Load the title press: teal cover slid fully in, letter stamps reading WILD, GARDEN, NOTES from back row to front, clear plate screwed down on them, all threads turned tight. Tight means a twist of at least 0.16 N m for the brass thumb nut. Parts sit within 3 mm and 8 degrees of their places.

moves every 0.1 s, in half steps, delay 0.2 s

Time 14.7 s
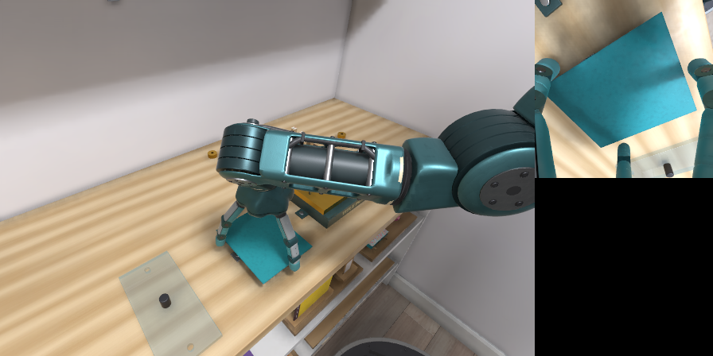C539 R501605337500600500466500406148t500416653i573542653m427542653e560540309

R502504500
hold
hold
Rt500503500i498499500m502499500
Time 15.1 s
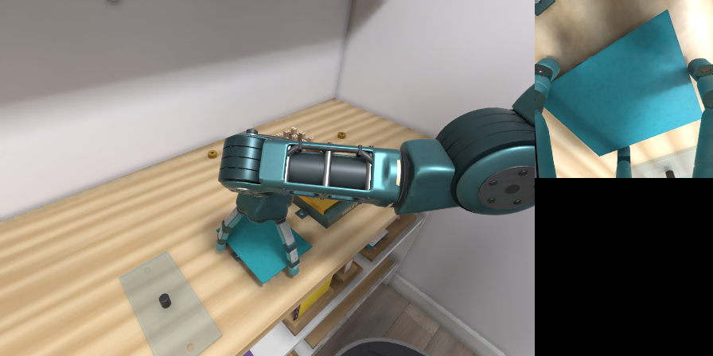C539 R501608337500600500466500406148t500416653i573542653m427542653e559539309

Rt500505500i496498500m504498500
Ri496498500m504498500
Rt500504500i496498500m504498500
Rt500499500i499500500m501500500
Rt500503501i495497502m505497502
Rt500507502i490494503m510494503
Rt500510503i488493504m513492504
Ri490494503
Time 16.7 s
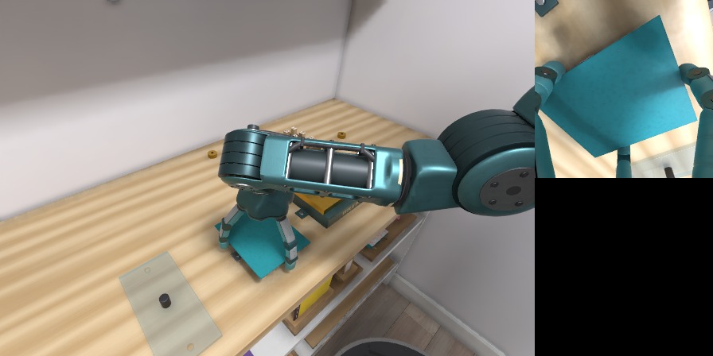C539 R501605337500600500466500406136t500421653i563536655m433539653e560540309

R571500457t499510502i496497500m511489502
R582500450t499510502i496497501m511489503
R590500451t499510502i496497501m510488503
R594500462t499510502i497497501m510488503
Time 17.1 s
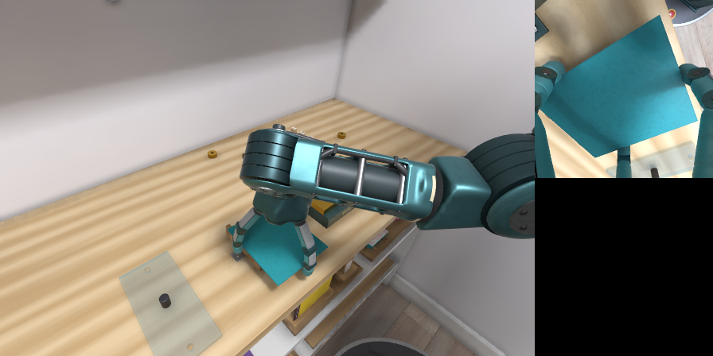C539 R508603332500600500466500406136t500421653i563536654m433539653e570546306

R598502490t499510502i497497501m510488503
R598502521t499510502i497497501m510488503
R596502550498500498500t499510502i498497501m510488503
R591504567t499510502i498497501m510487503
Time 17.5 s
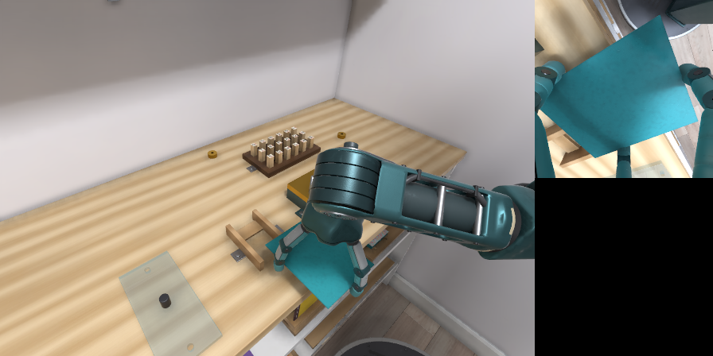C539 R530603323499600501467500406136t500421653i563536654m433539653e590553302

R589504575t499510502i498497501m510487503
R587504576t499510502i498497500m510487503
R585502574t499510502i498497500m510487503
R579502567t499510502i498497500m510487503
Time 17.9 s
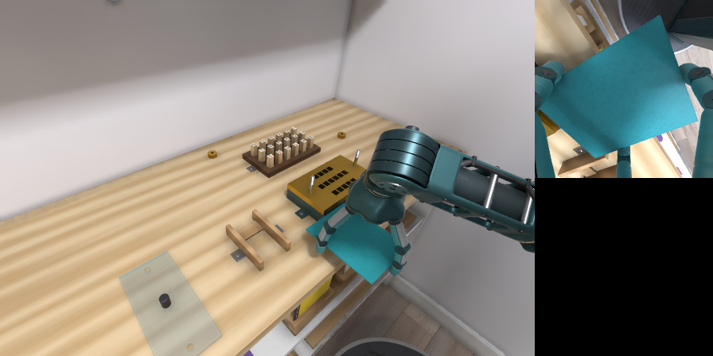C539 R549604336500600499467499406136t500421653i563537654m433539653e607556302

R560502551t499510502i499497501m510487503
R537502533t498510502i499497501m510487503
R516500517t498510502i499497501m510488503
Rt498510502i499497500m510488503
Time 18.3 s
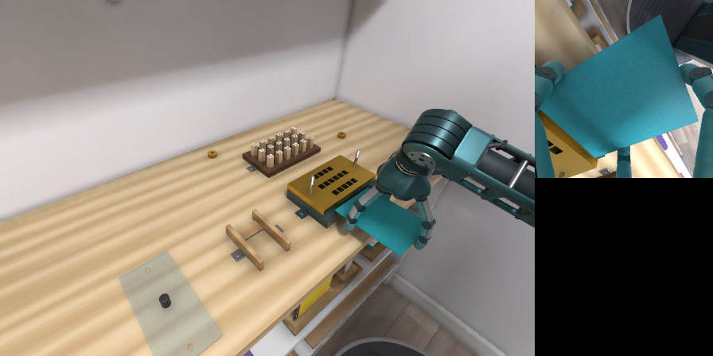C539 R565604349500600499467499406136t500421653i563537654m433539653e615556298

R500500502t498510502i499497500m511488503
Rt498510502i499497500m511488503
R500502500t498510502i499497501m511488503
R498506502t498510502i499497501m511488503
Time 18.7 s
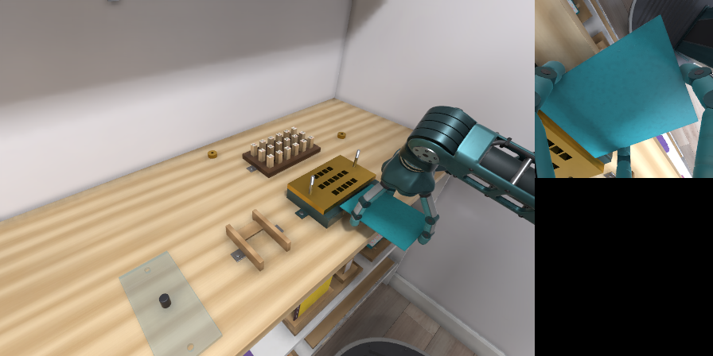C539 R568604351500600499467499406136t500422653i564537653m433539653e615556297

R497510505t498510502i499497501m511488503
R497516505t498510502i499496500m511488503
R495518505500498500500t498510502i499496500m511488503
R495512507t498510502i499497500m511488503
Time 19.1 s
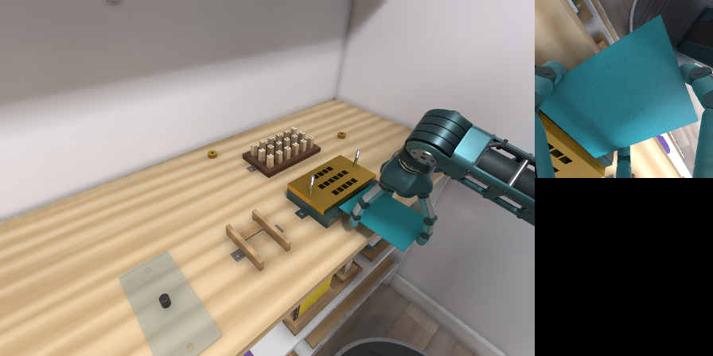C539 R567606352500600500467500406136t500421653i564537654m433539653e615556297

R492504510t498510502i499497501m511488503
R487502515t498510502i499496501m511488503
R484500520t498510502i499496501m511488503
R485500517t498510503i499496501m511488503
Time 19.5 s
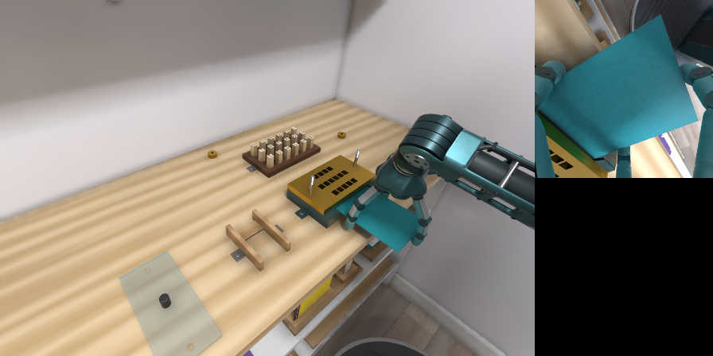C539 R566608353500600500467500405136t500421653i564537653m433539653e614556298

R488500513t498510502i499496500m511488503
Rt498510502i499496500m511488503
R498500502t498511502i499496500m511488503
Rt498510502i499496501m511488503
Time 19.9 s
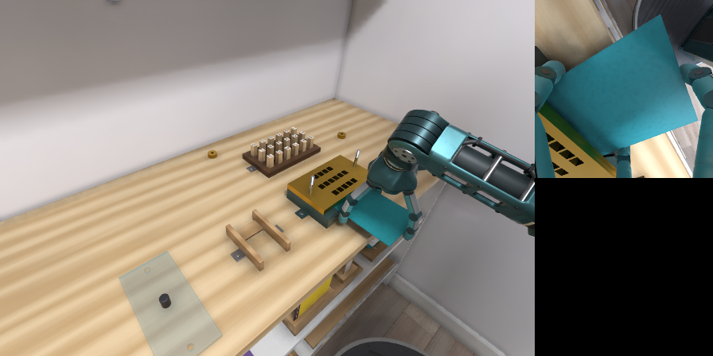C539 R563608357500600500467500405136t500421653i564537654m433539653e610556301

Rt498510502i499496501m511488503
Rt499508502i499497501m508491503
Rt500503501i500499500m503497501
R500498498505502503500t500499500i501500500m499500500
R501492496512502510500t500499500i501501500m499501500
R505486495520500516500t500498500i502501500m499501500
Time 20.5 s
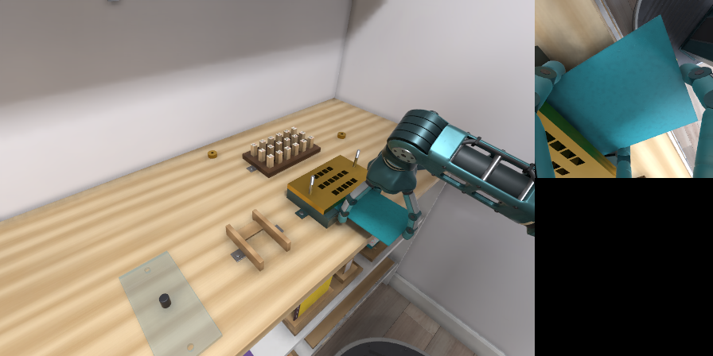C539 R563608357500600500467500405137t500421652i564537654m432539653e610556301

R509478492525500521500t500498500i503501500m499501500
R510474490528500525500t500495500i506504500m497502501
R510478488528500525500t500497500i506504499m497502500
R508482490525500521500i505503499
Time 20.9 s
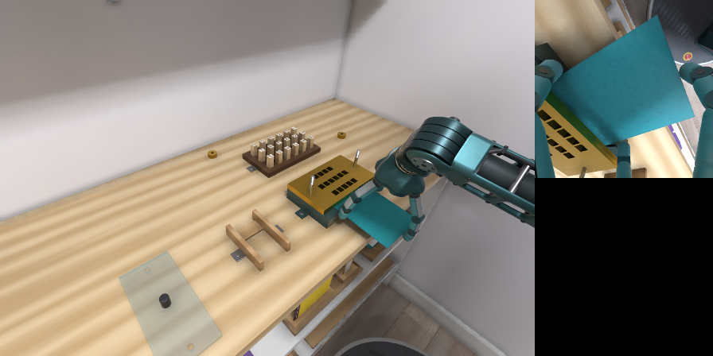C539 R564605356490599512466508406142t500418652i566538653m430540652e618555296

R503490495515500513500
hold
R500500500
hold
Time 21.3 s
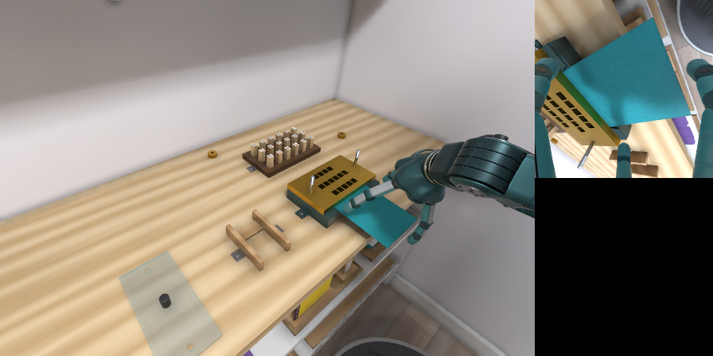C539 R565601355476593528464519408148t500415652i572542653m428542652e630553290

R500500500t500504500i498499500m503499500
R497500505t500509500i493496500m507496500
R492500510t500513500i490494500m510494500
R482500520t500511500i490494500m510494500
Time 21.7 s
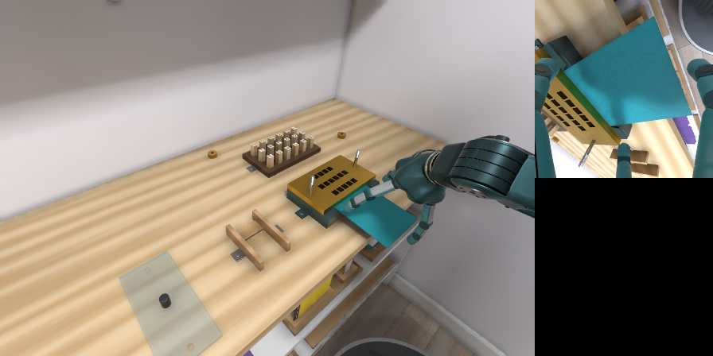C539 R565601355476593529464519409148t500415652i572542653m427542652e630553290

R475502530t500508500i491495500m510494500
R470502535t500505500i491495500m509495500
R468500535t500504500i496498500m504498500
R468500535t500505500i496498500m503498500
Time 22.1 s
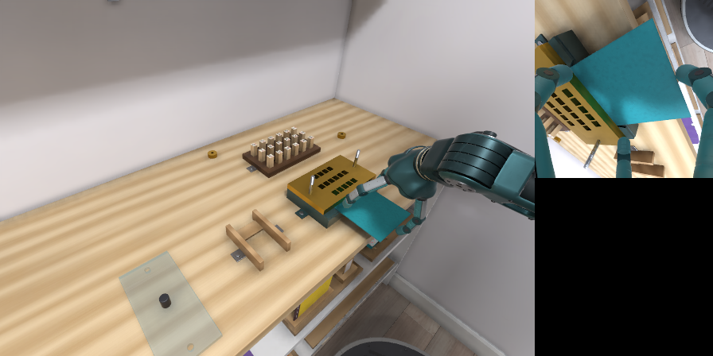C539 R562601359476593528464519408123t500430653i561535653m440535653e625554292

R472500532t500497500i497498500m503498500
R475500530t500501501i491495500m509495500
R479500525t500501500i499499500m501500500
R482500520t500504500i498499500m501499500
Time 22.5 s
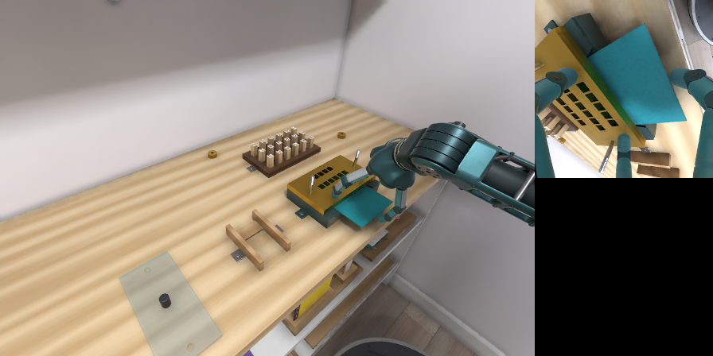C539 R556601365476593528464519408112t500435653i556532653m445532653e617555296

R487500517t500503499i503502500m496502500
R492500510
R493498507t500501500
hold
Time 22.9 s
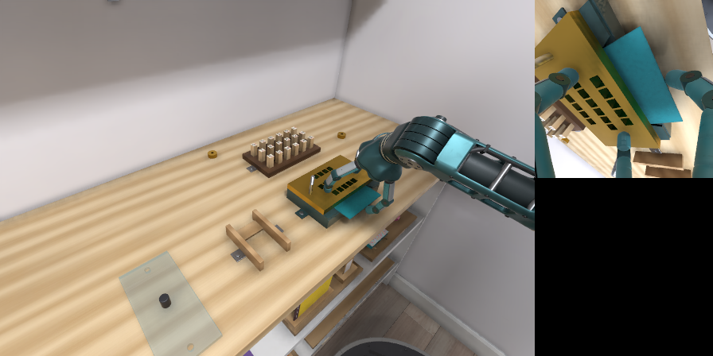C539 R552601370476593528464519408106t500436653i552530653m448530653e612556299

hold
hold
R505496493t500507500i501500500m504498500
R510488488t500512500m509495500
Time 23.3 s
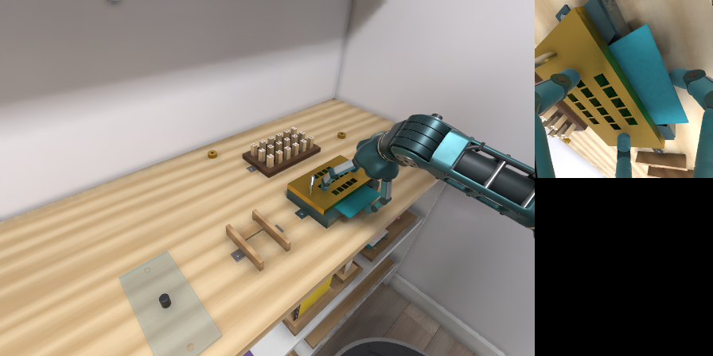C539 R551601371476593528464519409109t500437653i555532653m446531653e611556300

R512470487t500512500m510494500
R509452492m510494500
R503446495m510494500
R502448498t500502500m510494500
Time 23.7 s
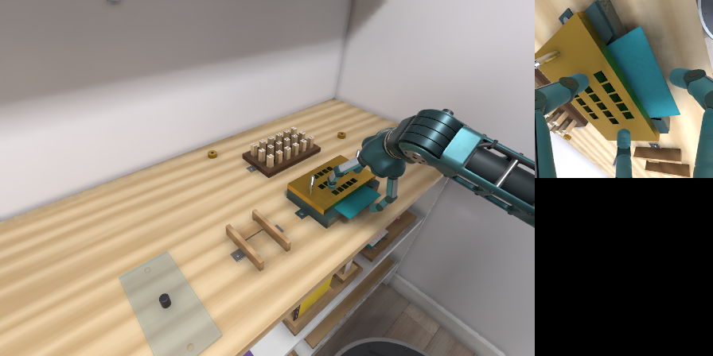C539 R552597369476593529464519409095t500449653i555532653m455526653e613556299

R500450500t500506500m511494500
R500454502t500511500m511494500
R500464500t500512500m511494500
R500476500t500512500m511494500
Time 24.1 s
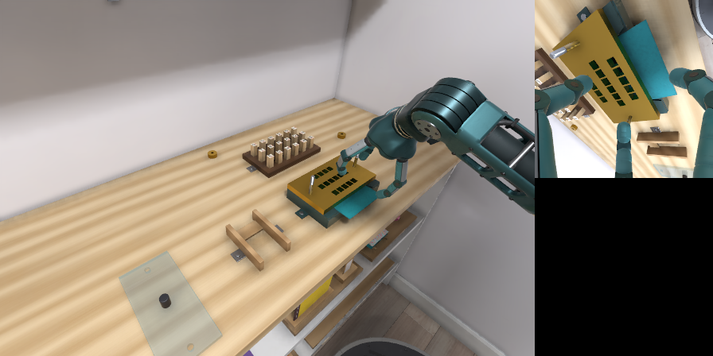C539 R553586369476593529464519409083t500454653i555532653m466520653e612556299

R500488500t500513500m511494500
Rt500513500m505497500
Rt500513500m505497500
Rt500502499i495497500m504497498
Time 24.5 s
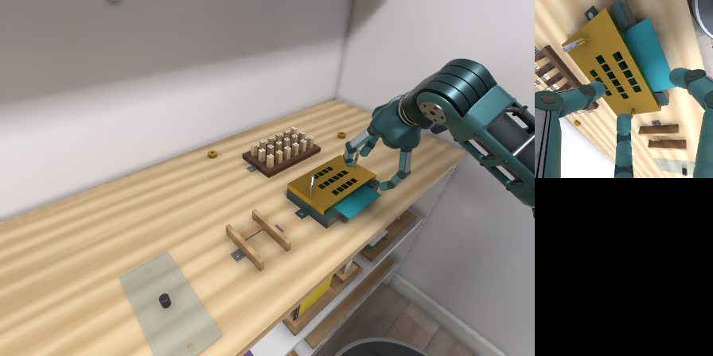C539 R553582369476593528464519409063t500469653i555532653m478512653e610556301

Rt500504498i489493500m510494496
Rt500503500i496498500m502499500
Ri495497500
Ri493496500 B500500499
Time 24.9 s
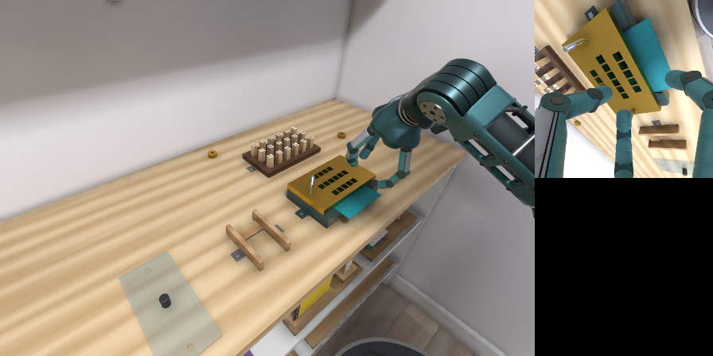C539 R553582369476593528464519409048t500477652i549528653m485508651e610556301

Ri490494500 B505500491
Ri490494500 B515500475
Ri490494500 B527499457
Ri489494500 B535498445
